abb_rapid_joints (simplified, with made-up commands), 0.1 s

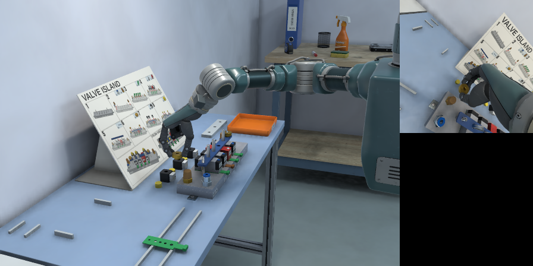R joints 78 42 -78 106 53 -73 55, 587 -67 116, 0 1 -100, 98 20 0, 22, tips 15 29 124, 24 65 125, 6 66 125, -10 43 56, -22 41 51. Torso joints 631. Base. Camera 52 859 556, 42 -84 -34, -89 -45 -1
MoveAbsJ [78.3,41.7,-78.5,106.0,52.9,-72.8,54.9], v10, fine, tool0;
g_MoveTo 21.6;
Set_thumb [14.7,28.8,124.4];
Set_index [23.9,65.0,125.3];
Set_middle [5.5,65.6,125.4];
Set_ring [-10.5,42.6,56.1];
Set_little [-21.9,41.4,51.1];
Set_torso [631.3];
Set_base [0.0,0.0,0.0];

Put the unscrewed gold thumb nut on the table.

MoveAbsJ [76.6,33.7,-81.6,97.2,47.4,-71.1,59.4], v400, fine, tool0;
g_MoveTo 6.7;
Set_thumb [15.7,43.4,120.5];
Set_index [22.8,58.8,123.5];
Set_middle [5.6,58.8,122.7];
Set_ring [-10.7,42.8,55.7];
Set_little [-21.1,40.6,52.0];
Set_base [-0.1,0.1,0.0];
